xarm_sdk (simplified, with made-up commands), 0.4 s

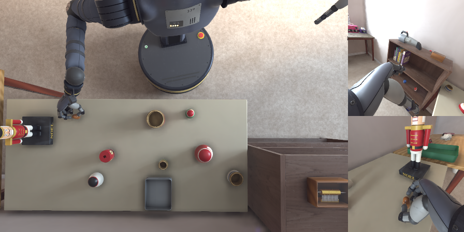R 365 -541 35, 62 7 -78, 10 -99 -1, 16, tips 17 25 106, 17 68 108, 6 43 74, -10 40 66, -22 39 60. L 287 469 335, 62 -49 -61, -68 -73 -11, 96, tips 15 12 123, 21 -106 124, 4 -106 125, -13 -107 122, -28 -104 102. Base. Camera 483 -102 1088, -3 0 -100, 20 98 -1
right.set_servo_cartesian([364.6, -541.3, 34.8, -179.4, -38.6, 5.5])
right.set_gripper_position(139)
right.move_thumb(17.1, 25.1, 106.3)
right.move_index(17.4, 68.2, 107.8)
right.move_middle(6.2, 43.3, 74.5)
right.move_ring(-10.1, 40.1, 66.0)
right.move_little(-21.5, 39.2, 59.6)
left.set_servo_cartesian([287.1, 468.5, 335.2, -169.8, -51.8, -51.0])
left.set_gripper_position(850)
left.move_thumb(15.0, 12.0, 123.1)
left.move_index(21.1, -105.6, 124.2)
left.move_middle(4.0, -106.2, 125.3)
left.move_ring(-12.6, -106.9, 121.5)
left.move_little(-28.2, -104.4, 102.2)
base.move(0.0, 0.0, 0.0)

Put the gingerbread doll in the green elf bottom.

right.set_servo_cartesian([364.9, -540.7, 34.3, -179.3, -38.6, 5.5])
right.set_gripper_position(83)
right.move_thumb(17.3, 28.7, 106.3)
right.move_index(18.0, 60.8, 107.9)
right.move_middle(6.2, 43.3, 74.1)
right.move_ring(-10.2, 40.2, 65.9)
right.move_little(-21.2, 39.3, 59.6)
left.set_servo_cartesian([287.1, 468.6, 335.2, -169.8, -51.8, -51.0])
